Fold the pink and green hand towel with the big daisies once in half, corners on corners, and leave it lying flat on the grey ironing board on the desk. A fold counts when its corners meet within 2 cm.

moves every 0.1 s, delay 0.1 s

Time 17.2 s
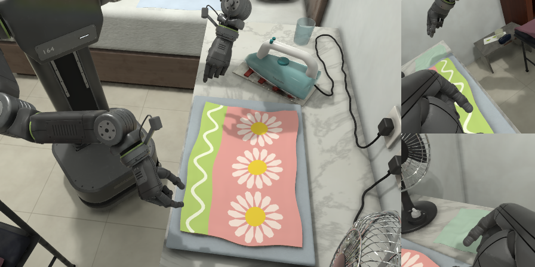C552 R489661330571571498498500400017t513518604i513560606m505536563r492534556l482533550e386646374 L505661427475597505522500598017t513482604i513440606m505464563r492466556l482467550e492585505

R498525501e502525501 L498524500e501527498
R498523500e502525501 L499524500e500526498
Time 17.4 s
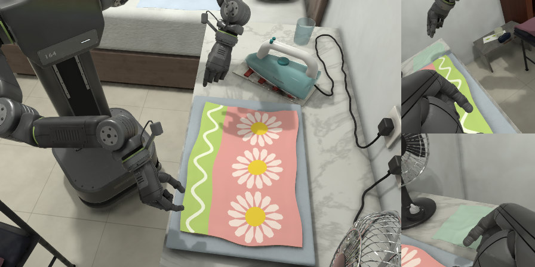C552 R489666330571571498498500400017t513518604i513560606m505536563r492534556l482533550e386650374 L505665427475597505522500598017t513482604i513440606m505464563r492466556l482467550e492590505

R499524500e502525501 L499524501e500526498
R499524500e502525501 L499525501e500527498
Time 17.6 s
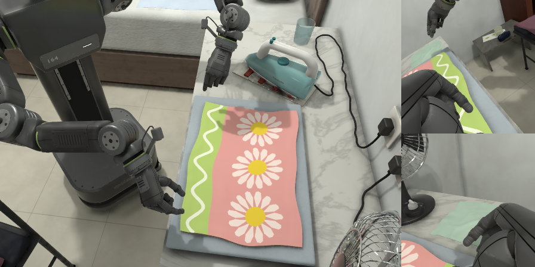C552 R489670329571571498498500400017t513518604i513560606m505536563r492534556l482533550e386655374 L505670427475597505522500598017t513482604i513440606m505464563r492466556l482467550e492594505

R499525501e502526501 L498525500e501528498
R498523501e502525501 L498523500e500526498
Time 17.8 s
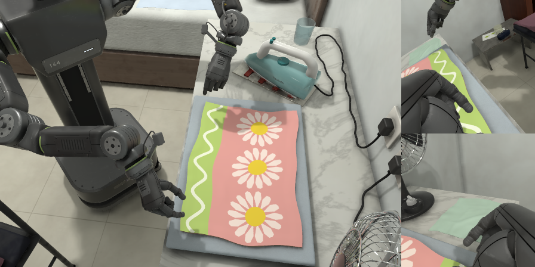C552 R489675330571571498498500400017t513518604i513560606m505536563r492534556l482533550e386659374 L505675427475597505522500598017t513482604i513440606m505464563r492466556l482467550e492599505

R498518501e502522501 L499518500e499523499
R498510500 Le499515499
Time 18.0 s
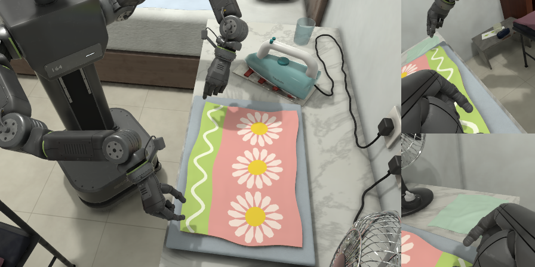C552 R489678330571571498498500400017t513518604i513560606m505536563r492534556l482533550e386663374 L505678427475597505522500598017t513482604i513440606m505464563r492466556l482467550e492603505

hold
hold
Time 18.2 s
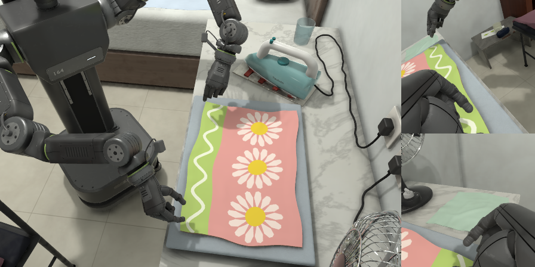C552 R489679330571571498498500400017t513518604i513560606m505536563r492534556l482533550e386665374 L505679427475597505522500598017t513482604i513440606m505464563r492466556l482467550e491605505

hold
hold
R500507501e501499501 L499507498e505508497
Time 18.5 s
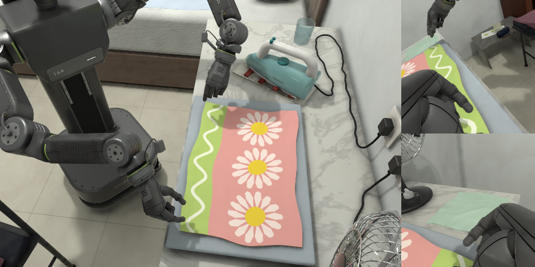C552 R489679330571571498498500400017t513518604i513560606m505536563r492534556l482533550e386665374 L505679427475597505522500598017t513482604i513440606m505464563r492466556l482467550e491605505

R501515501e501498500 L500515497e509514497
R502522500e501499500 L500522496e512517494
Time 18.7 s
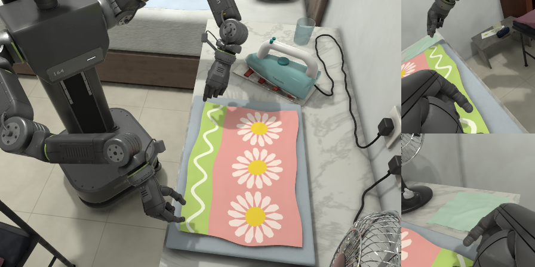C552 R489680330571571498498500400017t513518604i513560606m505536563r492534556l482533550e386665374 L505680426475597505522500598017t513482604i513440606m505464563r492466556l482467550e493606505

R501525500e501500500 L500525496e511516493
R500524500e501499500 L499524498e509514492
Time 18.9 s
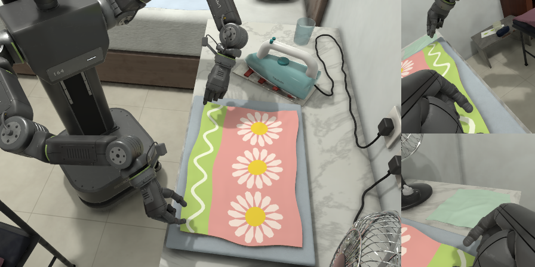C552 R490684330571571498498500400017t513518604i513560606m505536563r492534556l482533550e386664374 L505684426474597506522500598017t513482604i513440606m505464563r492466556l482467550e495609504

R499521501e500498500 L499520499e507512493
R498515500e501498500 L499515500e505509495
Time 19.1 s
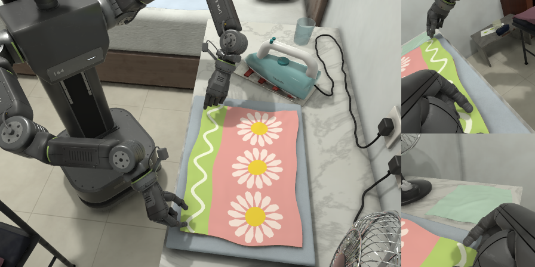C552 R490689330571571498498500400017t513518604i513560606m505536563r492534556l482533550e386664374 L505689425474597506522500598017t513482604i513440606m505464563r492466556l482467550e496611503

R498510500e501498500 L499510500e504507496
R498506500e502497500 L499507500e503505497
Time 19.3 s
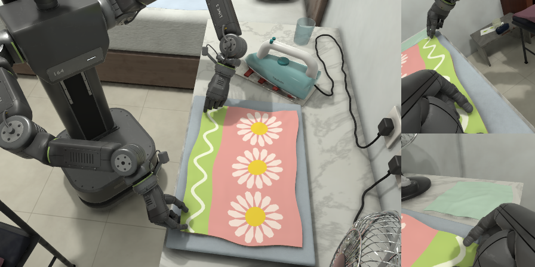C552 R490691330571570498498500400017t513518604i513560606m505536563r492534556l482533550e386664373 L506691425475597505522500598017t513482604i513440606m505464563r492466556l482467550e496612503

R498505501e502497500 L499504500e502504497
L499504501501500500500e501503497
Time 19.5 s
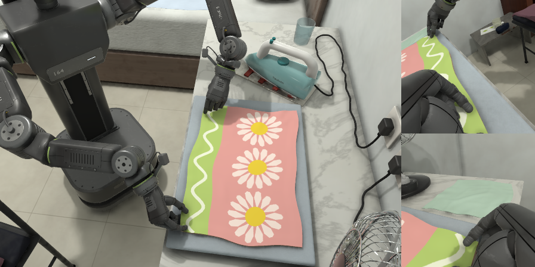C552 R490692330571570498498500400017t513518604i513560606m505536563r492534556l482533550e386663373 L506692425475597505522501598017t513482604i513440606m505464563r492466556l482467550e497612502

R499503500 Le501503498
Rt498499500
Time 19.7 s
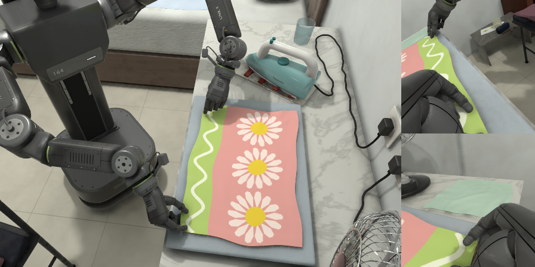C552 R490692330571570498498500400017t514519604i513560606m505536563r492534556l482533550e385663373 L506692425475597505522500598017t513482604i513440606m505464563r492466556l482467550e497613502

Ri499501499
Rt497499500i498501499
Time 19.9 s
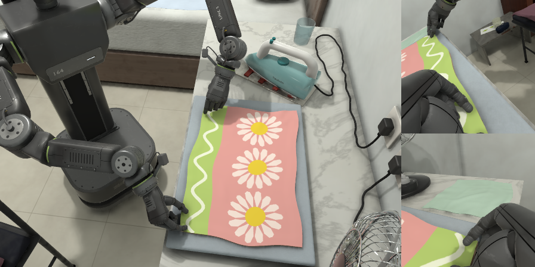C552 R490692330571570498498500400017t514519604i513560605m505536563r492534556l482533550e386663373 L506692425475597505522500598017t513482604i513439605m505464563r492466556l482467550e497613502

hold
Rt498504500i499497500 L499503500t500495500i500505500
L499502500
Li500506500
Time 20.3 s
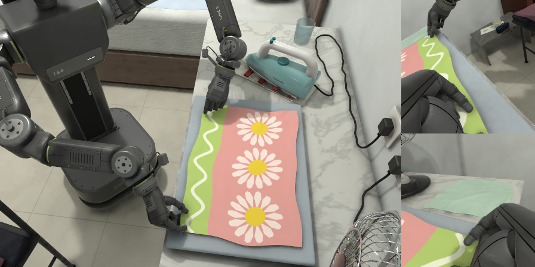C552 R490692330571570498498500400017t514519604i513560605m505536563r492534556l482533550e386663373 L506692425475597505522500598016t513481605i513440606m505464563r492466556l482467550e497613502

Rt499505500i500496500 L499502501t500495500i500507500
Lt500495500i500505499
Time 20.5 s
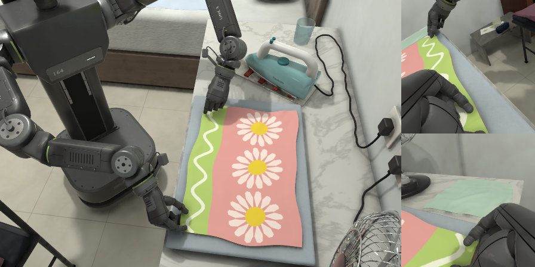C552 R490692330571570498498500400016t514520605i513560605m505536563r492534556l482533550e386663373 L506692425475597505522500598013t513479605i513441606m505464563r492466556l482467550e497613502

Rt499506500i500495500 Lt499496500i499502499
Rt498506500 Lt500496500i500502499
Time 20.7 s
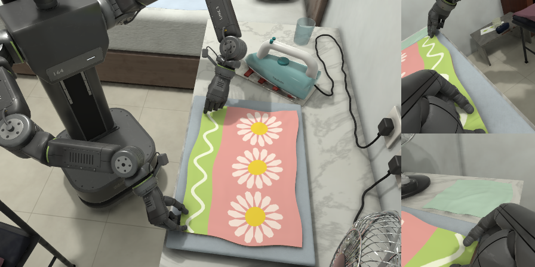C552 R490692330571570498498500400014t515521605i513559606m505536563r492534556l482533550e385663373 L506692425475597505522500598011t513476605i513441606m505464563r492466556l482467550e497613502

Rt498507500i500494500 Lt500495500
Rt498508499i500494500 L499502501t500494500
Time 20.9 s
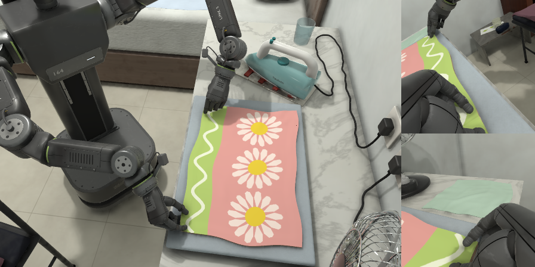C552 R490692330571570498498500400013t515522606i513558606m505536563r492534556l482533550e385663373 L506692425475597506522500598011t513475605i513440606m505464563r492466556l482467550e497613502

Rt498509499i500493500 Lt500494499
Rt498504498i500492499 Lt500493499i500502499
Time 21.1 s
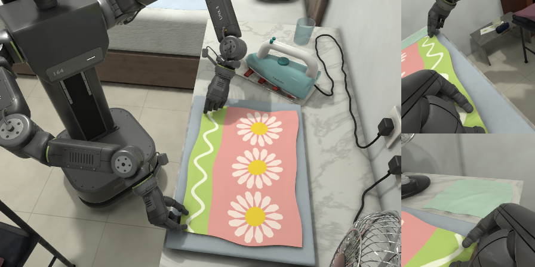C552 R490692330571570498498500400010t515524606i513557606m505536563r492534556l482533550e385663373 L506692425475597506522500598009t513474605i513440606m505464563r492466556l482467550e497613502

Rt498505499i500495499 Lt499493499
Rt499519494i502481494m500500498r500500499l500500499
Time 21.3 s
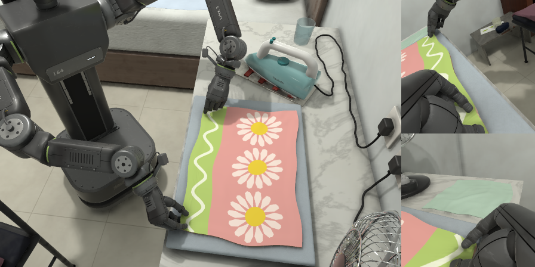C552 R490692330571570498498500400008t515525605i513554606m505536563r492534556l482533550e386663373 L506692425475597506522500598006t513471605i513440606m505464563r492466556l482467550e497613502

Rt502533486i505469485m500500497r500500497l501500498 Lt499495500i500501500
Rt503539477i507465477 Lt499494499i499500500
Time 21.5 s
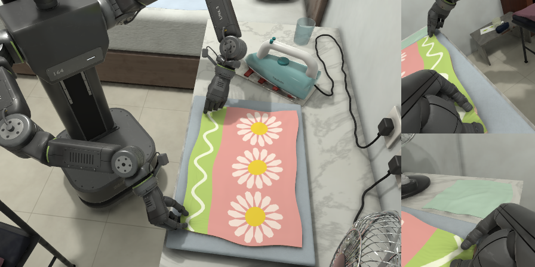C552 R490692330571570498498500400000t515530605i514547605m505536562r492534555l482533550e386663373 L506692425475597506522500598005t513469605i513439605m505464563r492466556l482467550e497613502

Rt503536478i507470479m500500497l501500498 Lt499493499
Ri507471480r500500498l501500498 Li500502500
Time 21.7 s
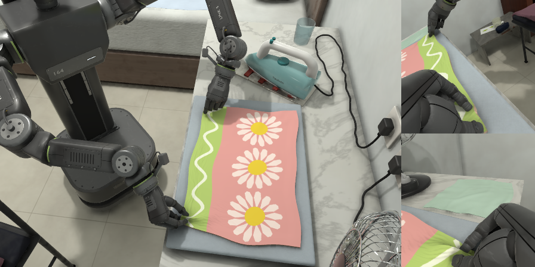C552 R490692330571570499498500400000t516531604i514545604m505536560r492534553l483533548e386663373 L506692425475597506522500598004t513468605i512438606m505464563r492466556l482467550e497613502

Rm500500497r500500498 Lt501484493i502517496m500500498r500500499l500500499
Ri507470479r500500498l500500498 Lt503471484i505531489m500500497r500500497l501500498
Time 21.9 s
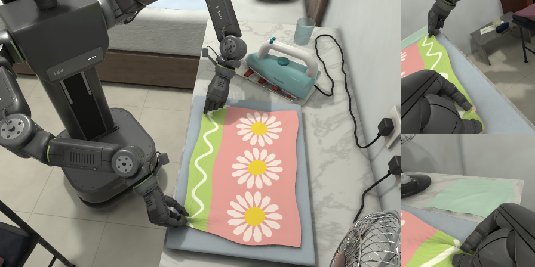C552 R490692330571570499498500400000t515532604i514545604m505536558r492533552l483533547e386663373 L506692425475597506522500598002t513465605i512438606m505464563r492466555l482467550e497613502

Rt503536478m500500497r500500498l500500498 Lt505466476i507539481
Rr500500498 Lt504473481i507535483m500500497l501500498
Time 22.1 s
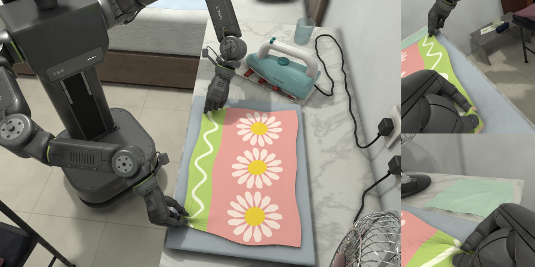C552 R490692330571570499498500400000t515532604i514545604m505537557r492533551l483533546e386663373 L506692425475597506522500598000t514456601i512443605m505464560r492466554l482467549e497613502

Ri507469479m500500498r500500498l500501498 Lm500500497r500500498l501500498
Rm500500498r500501498 Lr500500498
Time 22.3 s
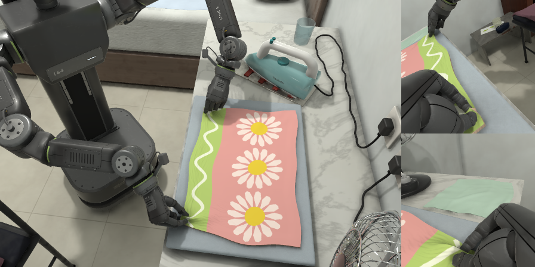C552 R490692330571570499498500400000t515532604i514545604m505537555r492533550l482533545e386663373 L506692425475597505522500598000t514456601i512443604m505464559r492466553l483467548e497613502

Lm500500497r500500498l500500498
Rm500501498l500501499 Lr500500498l500500498
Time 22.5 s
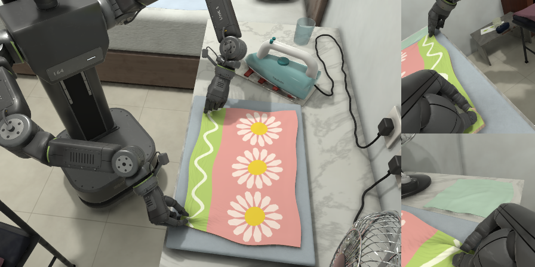C552 R490692330571570499498500400000t515532604i514545604m505537554r492534548l482534544e386663373 L506692425475597505522500598000t514455601i512443605m505464556r492467551l483467546e497613502

Rr500501499 Lm500500497r500500498
Lr500500498l500499498
Rl500501499 Lm500499498r500499498
R496501499r499501499 L497501502
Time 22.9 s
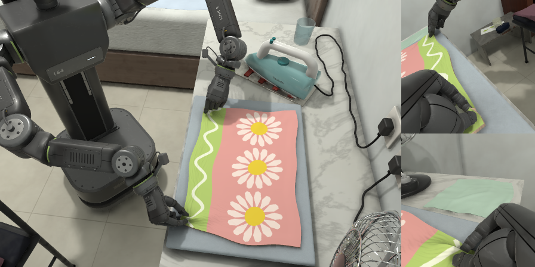C552 R490692330571570499498500400000t515532604i514545604m505538553r492535548l482535543e386663373 L506692425475597505522500598000t514455601i512443605m505464554r492466549l482466544e497613502

R492499500 L493499503l500499499
R486497502 L487497505m500499499r500499499
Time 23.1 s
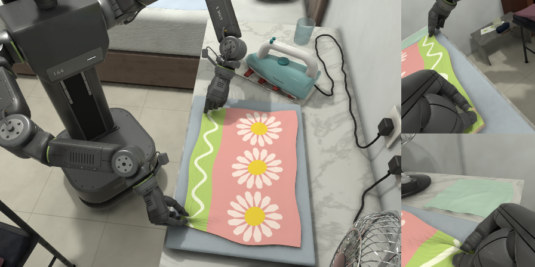C552 R490692330571570499498500400000t516532604i514545604m505538553r491535547l482535542e385663373 L505692425474597505522500598000t514455601i512443605m505463553r492466548l482466544e497612503

R479494504r500501500 L479493507
R472492506 L472492509
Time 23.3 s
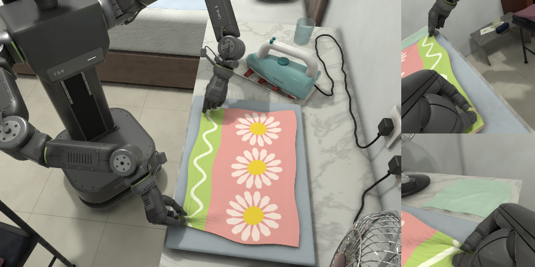C552 R487692331571571499498500400000t516532604i514545604m505538553r491536547l482535542e381663371 L503691426474597505522500598000t514455601i512443605m505462553r492465548l482465543e496611504

R466492508 L465492510r499499499
R461494509 L461494512
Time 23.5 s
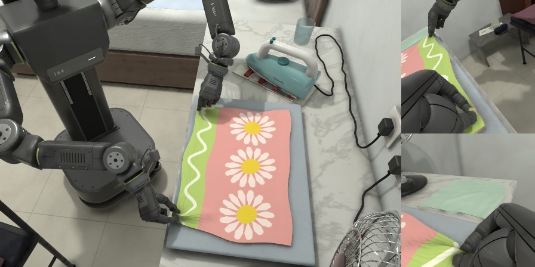C552 R482690332571570499498500400000t515532604i514545604m505538553r491536547l482535542e376663368 L497690427475597506522500598000t514455601i512443605m505462553r492465547l482465543e494608506

R458496510 L458497513
R457498511 L457498513r500499500
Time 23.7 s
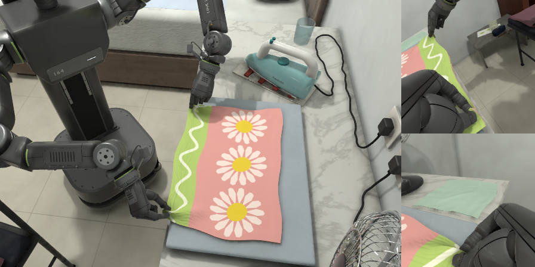C552 R475690334571570498498500400000t515532604i514545604m505538553r491536547l482535542e369664366 L491689429475597505522500598000t514455601i512443605m505462553r491464547l482465543e492606508

R456498511 L457499513
R456499511 L457499513
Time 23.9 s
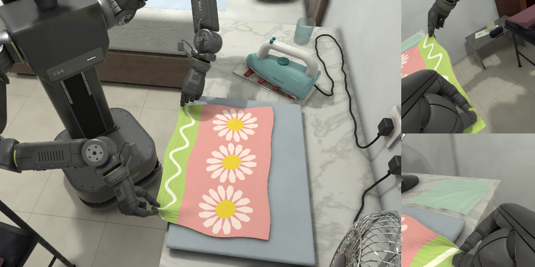C552 R468690336571570498498500400000t515532604i514545604m505538553r491536547l482535542e361664364 L483689431475597506522500598000t514455601i512443605m505462553r491464547l482465543e490603509

R457499510 L457500513
R459499510 L459500513
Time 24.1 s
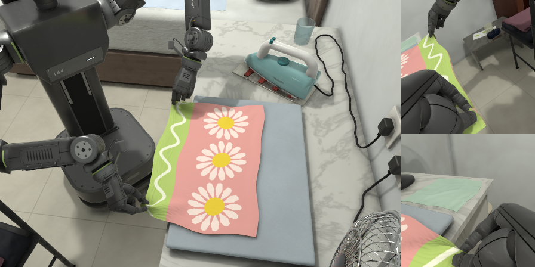C552 R461690338571570498498500400000t515532604i514545604m505538553r491536547l482535542e354664363 L476689433475597506522500598000t514455601i512443605m505462553r492464547l482465543e488601510

R463499509 L464500512
R469499507 L470499510
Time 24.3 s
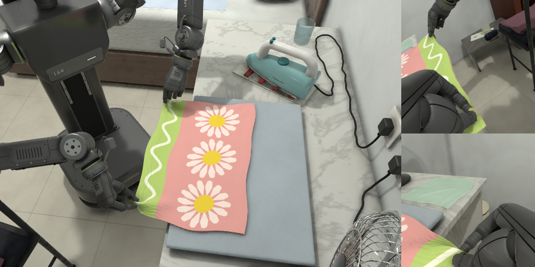C552 R454690340571570499498500400000t515532604i514545604m505538553r491536547l482535542e348664362 L470689435475597505522500598000t514455601i512443605m505462553r492464547l482465543e487599511

R476499505 L476499508
R484498503 L483500506
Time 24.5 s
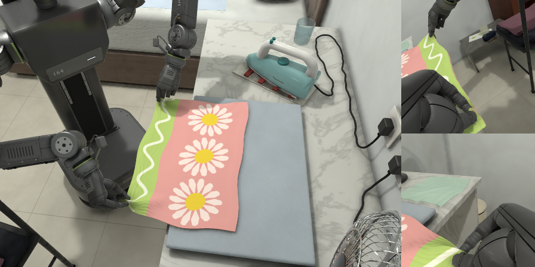C552 R450690341571570499498500400000t515532604i514545604m505538553r491536547l482535542e344664362 L466689436475597506522500598000t514455601i512443605m505462553r492464547l482465543e486598511

R491498502
hold
